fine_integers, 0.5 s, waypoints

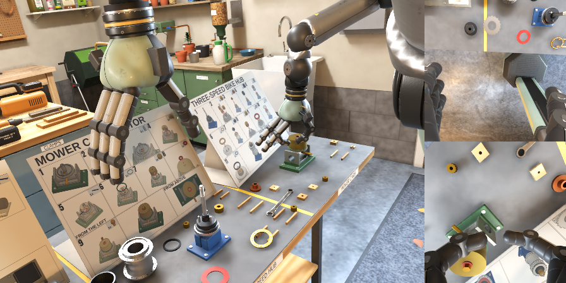R 521 -188 104, 7 3 -100, 52 85 6, 18, tips 0 -18 129, 23 102 129, 0 17 131, -23 102 129. L 386 398 360, -1 0 -100, 0 -100 0, 126, tips 0 76 145, 23 -74 147, 0 -74 147, -23 -74 147. Base. Camera 23 641 535, 66 -65 -39, -73 -68 -11
52067,-18849,10400,8410,29648,668,1780,0,-1842,12863,2303,10229,12920,0,1708,13072,-2303,10228,12923,38587,39786,36013,-31371,46,123,12610,0,7575,14486,2303,-7408,14653,0,-7408,14653,-2303,-7408,14653,0,0,0

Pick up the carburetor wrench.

49998,-13007,8101,-2780,30681,1189,1802,0,-1846,12870,2303,10219,12914,0,1724,13012,-2303,10257,12897,38583,39797,36017,-31368,43,120,12610,0,7575,14486,2303,-7408,14653,0,-7408,14653,-2303,-7408,14653,-3,-4,-1
